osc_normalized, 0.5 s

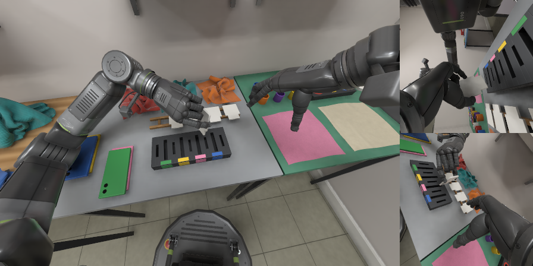R 436 -147 153, 0 0 -100, 65 76 0, 96, tips 15 -12 123, 21 106 124, 4 106 125, -13 107 122, -28 104 102. L 445 29 114, 27 -72 -63, 84 50 -21, 34, tips 15 -13 124, 15 -80 125, 6 -45 63, -10 -43 56, -22 -42 51. Base. Head 5 42. Camera 200 7 406, 55 6 -83, 8 -100 -2

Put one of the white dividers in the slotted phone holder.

[-0.001, -0.011, 0.004, 0.004, -0.003, 0.000, -1.00, 0.000, 0.000, 0.000, 0.000, 0.000, 0.000, 0.000, 0.000, 0.000, 0.000, 0.000, 0.000, 0.000, 0.000, 0.000, -0.032, -0.099, 0.019, -0.074, -0.139, -0.102, 0.60, 0.000, 0.000, 0.000, 0.000, 0.000, 0.000, 0.000, 0.000, 0.000, 0.000, 0.000, 0.000, 0.000, 0.000, 0.000, 0.000, 0.000, 0.000, 0.000, 0.000]
